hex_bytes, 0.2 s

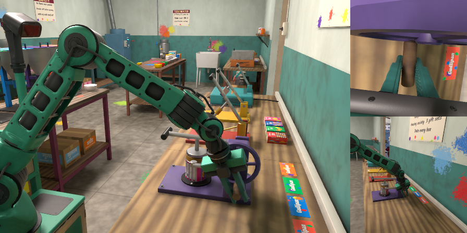R 204 508 772, 41 91 11, 88 -36 -30, 25. Camera 587, 0 29 96, 100 0 0

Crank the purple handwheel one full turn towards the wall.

8017A67DD800800800D2B
